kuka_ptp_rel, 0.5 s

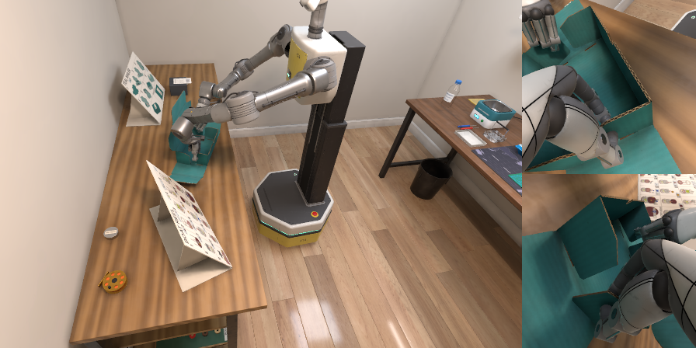R joints 29 40 -48 110 47 -50 -40, 608 -106 42, 46 1 -89, 2 100 2, 0, tips 18 40 122, 20 54 121, 7 49 68, -11 46 60. L joints 79 38 -99 79 120 -51 -68, 634 128 43, 1 21 -98, 32 93 20, 0, tips 18 -41 121, 20 -55 122, 7 -49 68, -11 -47 60. Torso joints 746. Base. Camera 661 1278 1022, -22 -69 -69, -97 25 6

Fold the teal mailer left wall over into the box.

R: PTP_REL {A1 -0.49, A2 -0.39, A3 0.17, A4 0.07, A5 -1.31, A6 0.09, A7 0.69}
L: PTP_REL {A1 -0.90, A2 -1.47, A3 0.78, A4 -2.85, A5 0.12, A6 -1.22, A7 -1.51}
L: SET_thumb({thumb_x 1.1, thumb_y -0.3, thumb_z -0.1})
